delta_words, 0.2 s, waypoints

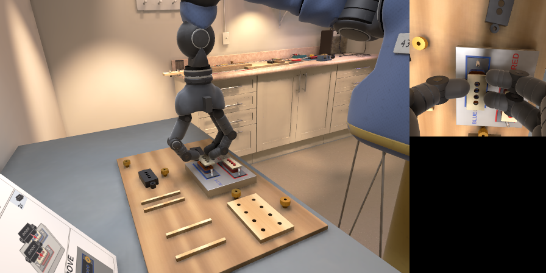R -20 263 551, -1 100 0, 92 1 40, 17, tips 0 -21 159, 15 19 160, -15 19 160. Camera 319, -2 36 93, 100 6 0

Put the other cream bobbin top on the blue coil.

R down 2 tipaway 0 close 15t500506497i500496498m500496498
